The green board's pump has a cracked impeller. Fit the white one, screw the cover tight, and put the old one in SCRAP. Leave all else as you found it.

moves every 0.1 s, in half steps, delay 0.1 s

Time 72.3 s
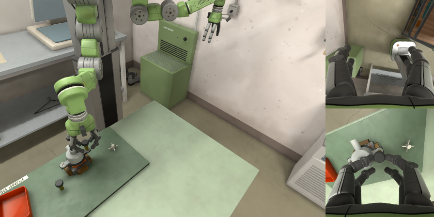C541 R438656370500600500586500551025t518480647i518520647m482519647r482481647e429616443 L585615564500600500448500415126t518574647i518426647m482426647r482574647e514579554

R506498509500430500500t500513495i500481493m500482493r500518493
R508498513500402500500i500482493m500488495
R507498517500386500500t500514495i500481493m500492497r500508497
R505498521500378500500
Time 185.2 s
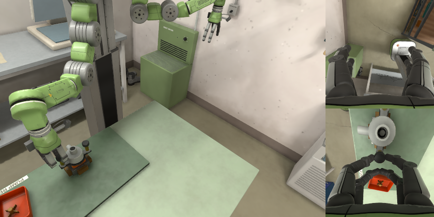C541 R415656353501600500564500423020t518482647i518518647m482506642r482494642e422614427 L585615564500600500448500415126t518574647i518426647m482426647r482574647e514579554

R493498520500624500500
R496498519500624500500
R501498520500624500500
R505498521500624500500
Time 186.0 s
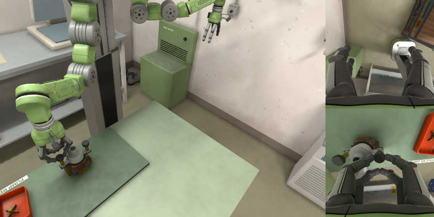C541 R416656359500600500415500447020t518482647i518518647m482506642r482494642e423618432 L585615564500600500448500415126t518574647i518426647m482426647r482574647e514579554

hold
hold
Rt500508497i500488496m500495498r500505498
R498498503500494500500t500501500i500499500m500499500r500501500
R496498502500490500500t500499500i500501500m500501500r500499500
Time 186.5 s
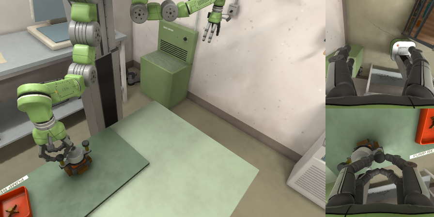C541 R416656359500600500413500451022t518481647i518519647m482506643r482494643e423618432 L585615564500600500448500415126t518574647i518426647m482426647r482574647e514579554

R494498501500480500500t500499500i500501500m500502500r500498500
R492500497500452500500t500498500i500502500m500502500r500498500
R490500493500420500500t500498500i500503500m500503500r500497500
R491498489500396500500t500494500i500505500m500511502r500489502
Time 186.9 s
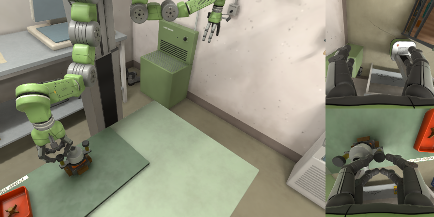C541 R415656358500600500434500425027t518479647i518521647m482509643r482491643e422617431 L585615564500600500448500415126t518574647i518426647m482426647r482574647e514579554

R492498484500382500500t500496499i500503499m500512502r500488502
R494498484500376500500t500499499m500511502r500489502
R497498483500376500500m500507502r500493502
R503498482500376500500t500501500m500505502
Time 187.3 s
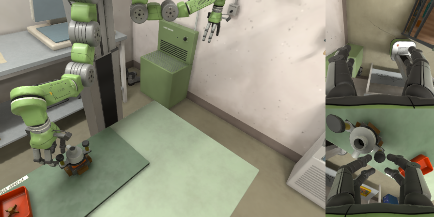C541 R414656355500600500513500401033t518476646i518524646m482521645r482479645e422615428 L585615564500600500448500415126t518574647i518426647m482426647r482574647e514579554

R507498483500376500500r500498501
R509500487500376500500
R513498489498376499500r500499500
R515498493498376499500
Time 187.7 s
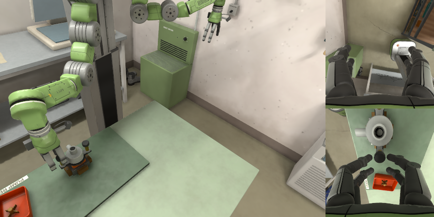C541 R416656351500600500586500448032t518476646i518524646m482524647r482477646e422612426 L585615564500600500448500415126t518574647i518426647m482426647r482574647e514579554

R517498497500378500500
R516500502500386500500
R515498503500402500500
R509500504500440500500
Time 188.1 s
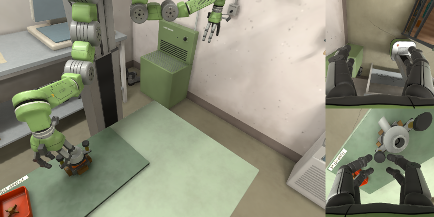C541 R419656351500600500597500526032t518476646i518524646m482524647r482476646e424611426 L585615564500600500448500415126t518574647i518426647m482426647r482574647e514579554

R502498504500476500500
hold
hold
R497500500500504500500t500502500i500498500m500497500r500502500
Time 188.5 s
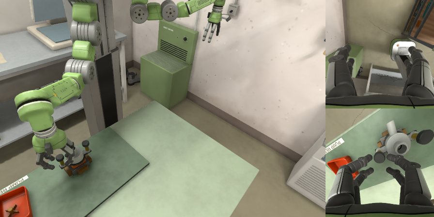C541 R420656351500600500593500536032t518476646i518524646m482524647r482476646e424611426 L585615564500600500448500415126t518574647i518426647m482426647r482574647e514579554

R497500500500506500500t500508500i500492500m500491500r500508500
R497498500500506500500t500504500i500497500m500498499r500502500
R497498500500512500500t500505499i500492498m500492498r500507498
R493498500500538500500t500509496i500485494m500486494r500514495
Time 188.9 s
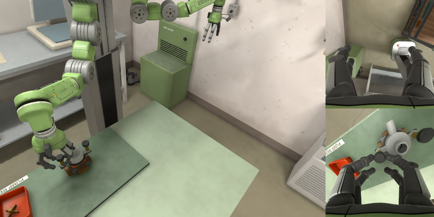C541 R420656351500600500595500531024t518481647i518520647m482518646r482481646e424611426 L585615564500600500448500415126t518574647i518426647m482426647r482574647e514579554

R488498499498570499500t500510496m500486495r500514495
R483498500498598499500i500486495
R480498503500614500500t500512496i500483494m500493498r500507498
R480498508500622500500t500513495i500480492m500493497r500507497
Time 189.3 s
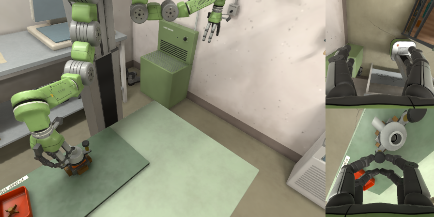C541 R417656351501600500595499468021t518482646i518519646m482506642r482493642e423612426 L585615564500600500448500415126t518574647i518426647m482426647r482574647e514579554

R482498512500624500500t500514495i500479492m500492497r500508497
R485498514500624500500
R487498518500624500500
R492498519500624500500m500492496r500508496
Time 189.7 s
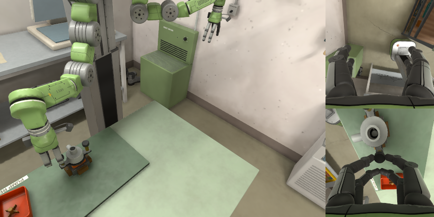C541 R414656354500600499535499406020t518482646i518518646m482505642r482494642e422614428 L585615564500600500448500415126t518574647i518426647m482426647r482574647e514579554

R496498519500624500500
R501498520500624500500
R503498520500624500500
R507498517501622498500
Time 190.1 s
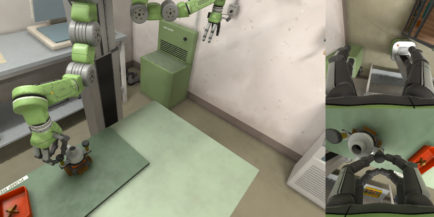C541 R414656358500600499450500414020t518482646i518518646m482505642r482494642e422617431 L585615564500600500448500415126t518574647i518426647m482426647r482574647e514579554

R510498514500614500500
R506498509500574500500
R501498506
hold
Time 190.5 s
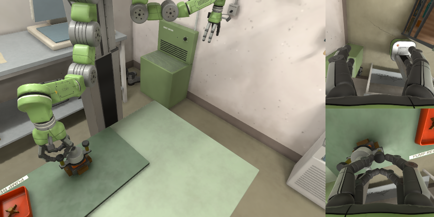C541 R416656359500600500412500452020t518482646i518518646m482505642r482494642e423618432 L585615564500600500448500415126t518574647i518426647m482426647r482574647e514579554

R498498503500500500500
hold
hold
R498498503500496500500t500511495i500485494m500494497r500506497
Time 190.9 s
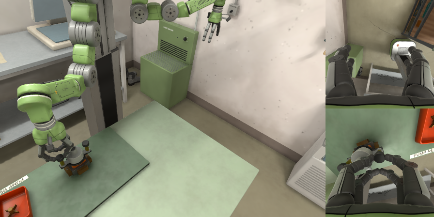C541 R416656359500600500412500453020t518482646i518518646m482505642r482494642e423618432 L585615564500600500448500415126t518574647i518426647m482426647r482574647e514579554

R496498502500494500500t500504498i500495498m500498499r500502499
R496498502500490500500t500499500i500501500m500501500r500499500
R496498502500480500500t500499500i500501500m500501500r500499500
R493498500500452500500t500499500i500502500m500502500r500498500
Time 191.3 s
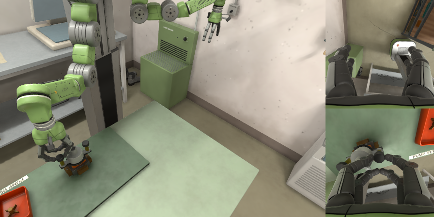C541 R416656359500600500416500446024t518480647i518520646m482507642r482492643e423618432 L585615564500600500448500415126t518574647i518426647m482426647r482574647e514579554

R489500495500420500500t500498500i500502500m500502500r500498500
R489500487500394500500t500495500i500505500m500508501r500493501
R492500484500382500500t500496500i500504500m500512503r500489503
R496498482500378500500t500499500i500502500m500512503r500489503
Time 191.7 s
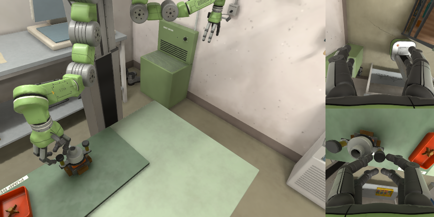C541 R414656357500600500469500405033t518476647i518524646m482514643r482486644e422616430 L585615564500600500448500415126t518574647i518426647m482426647r482574647e514579554

R498498482500376500500m500509503r500491503
R502498484500376500500
R506498485501376498500m500503501r500497501
R509498487500376500500r500498500
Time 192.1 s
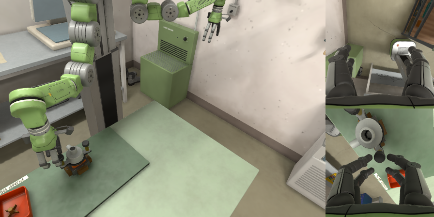C541 R414656353500600500554500416032t518476647i518524646m482522646r482477647e422614427 L585615564500600500448500415126t518574647i518426647m482426647r482574647e514579554

R513498489498376499500m500502500
R515500493500376500500
R517498497500378500500
R517498500500386500500
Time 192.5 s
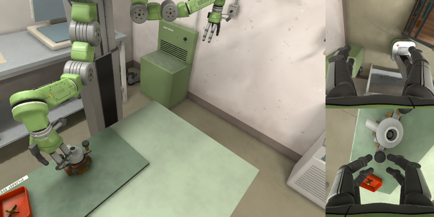C541 R418656351500600500599500489032t518476647i518524646m482524646r482476646e423612426 L585615564500600500448500415126t518574647i518426647m482426647r482574647e514579554

R515498503500402500500
R507498505500440500500
hold
R499500502500496500500
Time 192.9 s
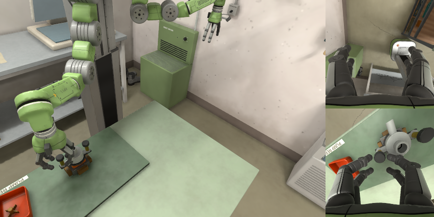C541 R420656351500600500594500535032t518476647i518524646m482524646r482476646e424611426 L585615564500600500448500415126t518574647i518426647m482426647r482574647e514579554

hold
Rt500503500i500498500m500498500r500502500
R499498502498504499500t500508500i500492500m500492500r500508500
R499498502498506499500t500503500i500497500m500497500r500503500
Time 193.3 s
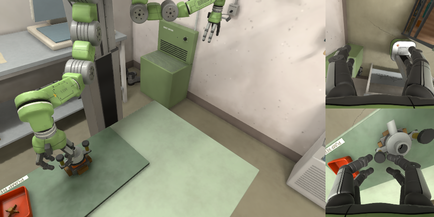C541 R420656351500600500594500534027t518480647i518522646m482522646r482478646e424611426 L585615564500600500448500415126t518574647i518426647m482426647r482574647e514579554

R499498502501506498500t500505498i500493498m500493498r500507498
R497498500501512498500t500510496i500486495m500487495r500513495
R493498500500538500500t500515494i500479492m500480492r500520492
R487498501500568500500m500485494r500515494
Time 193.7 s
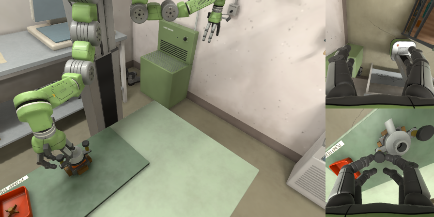C541 R419656351501600500598499522021t518482646i518518646m482508642r482492642e423611426 L585615564500600500448500415126t518574647i518426647m482426647r482574647e514579554

R483498503500598500500t500515494i500479492m500490496r500510496
R482498504500614500500
R481498509500622500500m500493497
R484498513500624500500
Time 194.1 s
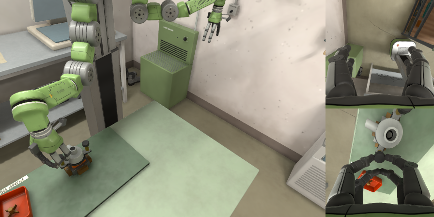C541 R416656352501600500585499448020t518482646i518518646m482506642r482494642e422613426 L585615564500600500448500415126t518574647i518426647m482426647r482574647e514579554

R486498517500624500500
R489498519500624500500
R493498520502624501500
R498498520500624500500
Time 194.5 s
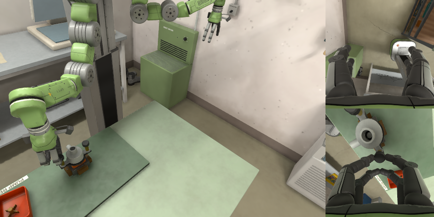C541 R414656355500600500513500401020t518482646i518518646m482506642r482494642e422615429 L585615564500600500448500415126t518574647i518426647m482426647r482574647e514579554

R501498520500624500500
R505498521500624500500
R509498519501622498500
R510500514501610498500
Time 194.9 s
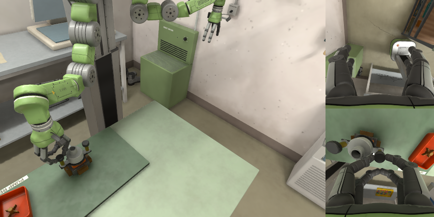C541 R415656358500600500432500427020t518482646i518518646m482506642r482494642e422618432 L585615564500600500448500415126t518574647i518426647m482426647r482574647e514579554

R507498507500570500500
R502498504500528500500
hold
hold
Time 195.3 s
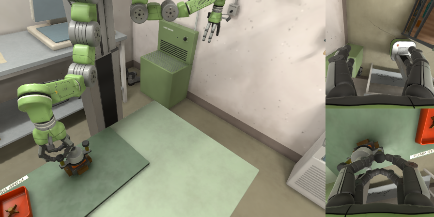C541 R416656359500600500412500452020t518482646i518518646m482506642r482494642e423618432 L585615564500600500448500415126t518574647i518426647m482426647r482574647e514579554

R496498502500496500500t500511496i500484494m500494498r500506498
R496498502500494500500t500504499i500494498m500498499r500502499
R496498502500492500500t500499500i500501500m500501500r500499500
R497500500500482500500m500501500r500499500
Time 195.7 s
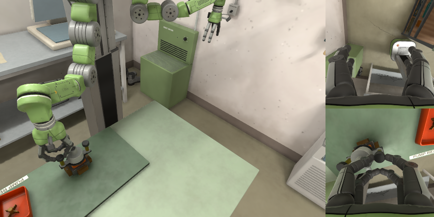C541 R416656359500600500414500449023t519481647i518519646m482507642r482493642e423618432 L585615564500600500448500415126t518574647i518426647m482426647r482574647e514579554

R492500497500452500500t500499500i500502500m500502500r500498500
R490498493500420500500t500498500i500502500m500502500r500498500
R488498489500396500500t500496500i500504500m500504500r500496500
R490500486500384500500i500503500
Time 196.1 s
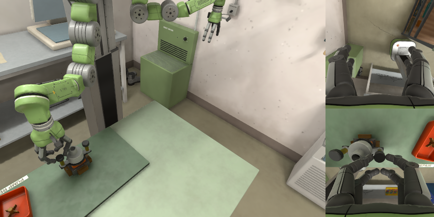C541 R414656358500600500450500413028t518478646i518522646m482510642r482491642e422617431 L585615564500600500448500415126t518574647i518426647m482426647r482574647e514579554

R496498482500378500500t500499500m500509502r500491502
R498498482498376499500m500510503r500489503
R503498482498376499500t500499500m500510503r500490503
R506498485500376500500t500499500m500507502r500493502
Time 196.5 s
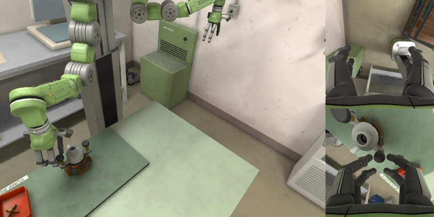C541 R414656354501600500535500406031t518477646i518524646m482520645r482480645e422614428 L585615564500600500448500415126t518574647i518426647m482426647r482574647e514579554

R509498487500376500500m500504502r500496502
R514498490500376500500
R516500494500376500500
R517498497500378500500
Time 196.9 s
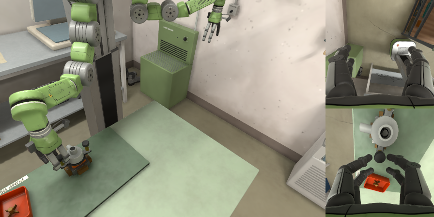C541 R417656351500600500595500468032t518476646i518524646m482524647r482476647e423612426 L585615564500600500448500415126t518574647i518426647m482426647r482574647e514579554

R516498502498386499500
R515498503498402499500
R508498503500440500500
R500498503500476500500
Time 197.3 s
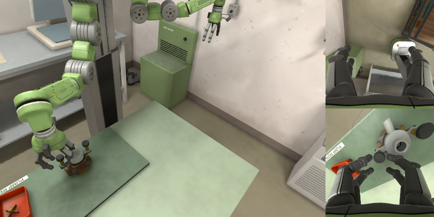C541 R420656351500600500594500534032t518476646i518524646m482524647r482476647e424611426 L585615564500600500448500415126t518574647i518426647m482426647r482574647e514579554

hold
R499500502
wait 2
R497498500500502500500t500505500i500495500m500494500r500506500
R497498500500506500500t500511500i500489500m500489500r500511500
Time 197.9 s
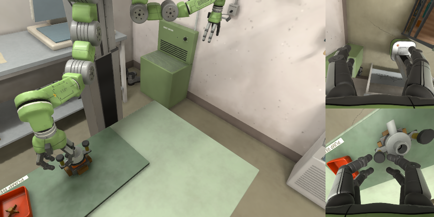C541 R420656351500600500593500536032t518476646i518524646m482524647r482477647e424611426 L585615564500600500448500415126t518574647i518426647m482426647r482574647e514579554

R497498500500508500500t500503499i500496499m500496499r500505499
R497500500500512500500t500506497i500489496m500490496r500510496
R493500500500538500500t500511495i500482492m500485493r500515493
R487498501499568502500t500514494i500479491m500483492r500517492
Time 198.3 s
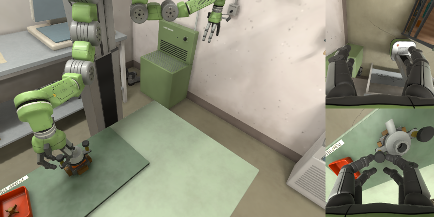C541 R420656351500600500596500528022t518481646i518519646m482513644r482487644e424611426 L585615564500600500448500415126t518574647i518426647m482426647r482574647e514579554

R483498503499596502500t500515495i500479492m500487495
R482498504500614500500m500491497r500509497
R480498508500622500500r500508497
R482498512500624500500
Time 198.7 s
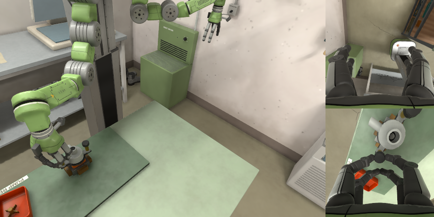C541 R416656351500600500591500458020t518482646i518518646m482506642r482494642e422613426 L585615564500600500448500415126t518574647i518426647m482426647r482574647e514579554

R487498515500624500500
R490498517500624500500
R493498520500624500500
R495498521500624500500
